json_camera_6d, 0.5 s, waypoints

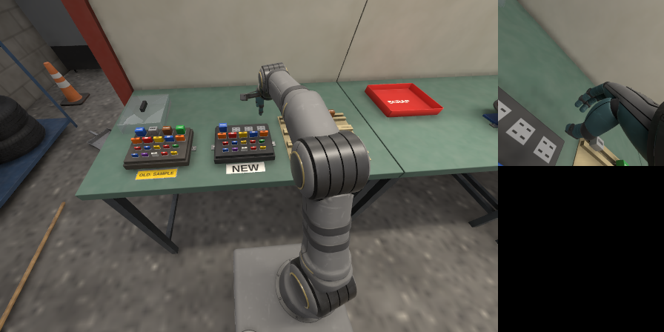R 41 -215 693, -1 53 85, -6 -84 53, 32, tips 12 17 104, 20 62 105, 5 62 105. Base. Camera 505, 0 -62 -78
{"arm": {"position": [0.041, -0.215, 0.693], "rotation": [-0.998, 0.043, -0.040, -0.057, -0.844, 0.533], "gripper": 0.032, "thumb": [0.012, 0.017, 0.104], "index": [0.020, 0.062, 0.105], "middle": [0.005, 0.062, 0.105]}, "base": [0.000, 0.000, 0.000]}

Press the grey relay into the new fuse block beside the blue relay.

{"arm": {"position": [0.156, -0.238, 0.737], "rotation": [-0.999, 0.022, -0.030, -0.034, -0.848, 0.529], "gripper": 0.033, "thumb": [0.013, 0.016, 0.104], "index": [0.020, 0.062, 0.105], "middle": [0.005, 0.062, 0.105]}, "base": [0.000, 0.000, 0.000]}
